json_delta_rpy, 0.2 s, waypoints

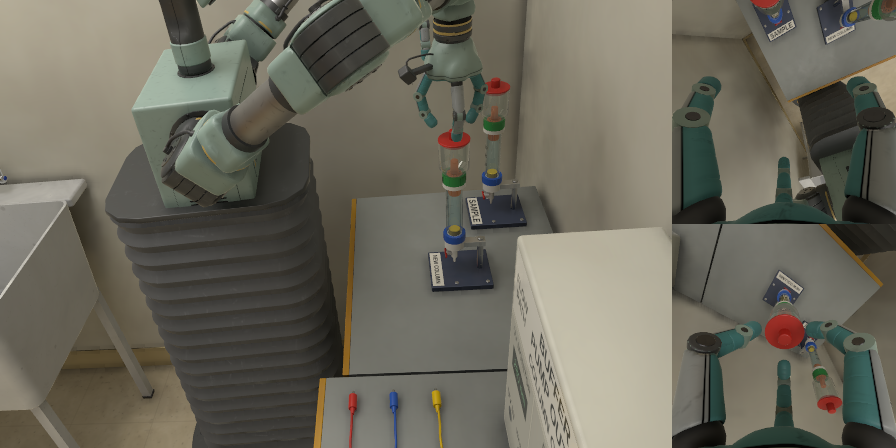R 469 -138 344, 0 0 -100, 2 100 0, 58, tips 0 -37 147, 32 18 146, -32 18 147. L 447 96 409, 0 0 -100, 0 -100 0, 142, tips 0 82 147, 71 -41 147, -71 -41 147. Base. Camera 306 -1057 844, -5 80 -60, 99 -3 -12

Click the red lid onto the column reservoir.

{"right": {"position": {"x": -26.2, "y": -3.3, "z": 34.0}, "grip": 0.42, "thumb": {"thumb_x": 0.0, "thumb_y": -0.8, "thumb_z": 0.0}, "index": {"index_x": 0.4, "index_y": 0.1, "index_z": -0.3}, "middle": {"middle_x": -0.6, "middle_y": 0.3, "middle_z": -0.2}}, "left": {"position": {"x": -0.2, "y": 0.4, "z": 0.1}}, "base": {"forward": 0.2, "left": 0.0, "turn_left": 0.0}}
